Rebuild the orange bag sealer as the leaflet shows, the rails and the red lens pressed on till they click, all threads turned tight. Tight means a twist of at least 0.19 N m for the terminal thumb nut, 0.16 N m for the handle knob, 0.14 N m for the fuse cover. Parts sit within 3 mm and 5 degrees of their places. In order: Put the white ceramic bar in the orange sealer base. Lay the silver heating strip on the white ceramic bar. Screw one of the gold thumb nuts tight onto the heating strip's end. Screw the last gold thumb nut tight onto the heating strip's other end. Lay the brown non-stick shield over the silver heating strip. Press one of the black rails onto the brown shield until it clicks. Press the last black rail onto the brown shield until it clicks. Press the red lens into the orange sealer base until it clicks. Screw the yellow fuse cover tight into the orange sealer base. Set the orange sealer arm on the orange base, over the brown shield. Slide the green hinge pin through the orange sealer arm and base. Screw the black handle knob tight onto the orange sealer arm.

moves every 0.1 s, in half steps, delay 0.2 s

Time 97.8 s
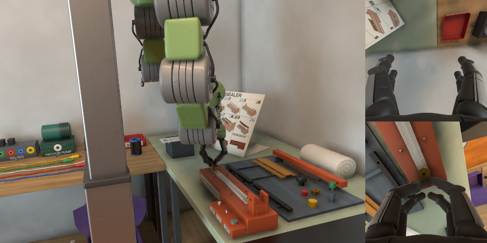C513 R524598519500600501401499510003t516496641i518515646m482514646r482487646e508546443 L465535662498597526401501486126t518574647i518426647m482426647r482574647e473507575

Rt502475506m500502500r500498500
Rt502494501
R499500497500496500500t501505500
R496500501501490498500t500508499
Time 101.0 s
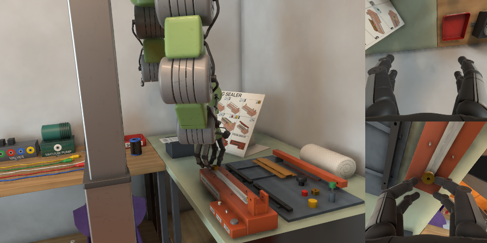C513 R521599516500600500427500432030t518477647i518523647m482523647r482478647e507545440 L465535661498597526401501486126t518574647i518426647m482426647r482574647e473507575

R500498487i500496499
R500500487
R500500489i500498500
Ri500501501
Ri500502501
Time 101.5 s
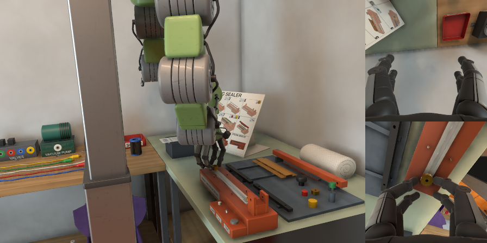C513 R521599515500600500427500432028t518477647i518521646m482523647r482478647e507545439 L465535661498597526401501486126t518574647i518426647m482426647r482574647e473507575

hold
hold
Ri500501500
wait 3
Rt500506500i500494500m500494500r500505500
Rt500511500i500489500m500488500r500511500
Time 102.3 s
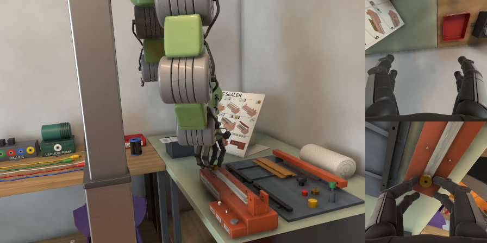C513 R521599514500600500427500432029t518477647i518522647m482523647r482478647e507545438 L465535661498597526401501486126t518574647i518426647m482426647r482574647e473507575

Rt500505499i500492498m500492498r500507498
Rt500516493i500477489m500478490r500522490
Rt500528483i500460474m500465476r500536476
Rt500535478i500453466m500462471r500538472
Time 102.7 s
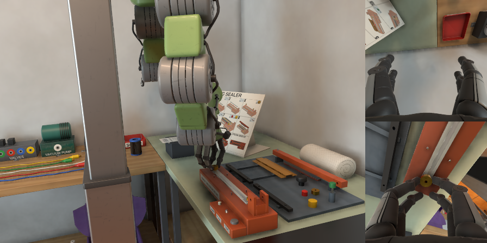C513 R521599514500600500427500432020t518482647i518518648m482514646r482485646e507545439 L465535661498597526401501486126t518574647i518426647m482426647r482574647e473507575

R501498498500508500500t500534479m500467475r500533476
R503498499500524500500t500535478i500452465m500466474r500534475
R502496501500534500500m500466475
R504496501501538498500
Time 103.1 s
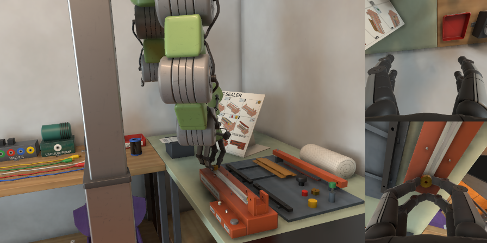C513 R521599514500600500424500435016t518484646i518516646m482505641r482495641e507545439 L465535661498597526401501486126t518574647i518426647m482426647r482574647e473507575

R504498501501538498500
R504498501500538500500
R504496501500538500500
R504498501500540500500
